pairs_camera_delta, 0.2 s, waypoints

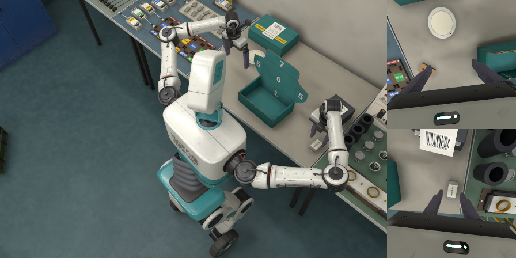R 568 46 1653, 8 51 85, 65 62 -44, 55. L 225 -358 1870, 19 53 83, 62 59 -51, 128. Base. Camera 1556, -9 -51 -86

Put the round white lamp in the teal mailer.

R: position x=+1 y=+0 z=+0 rotation rx=+0.0 ry=+0.2 rz=+0.0 | L: position x=+35 y=-32 z=+22 rotation rx=+0.7 ry=-1.7 rz=+0.9 | base forward=+0 left=+0 turn_left=+0.0
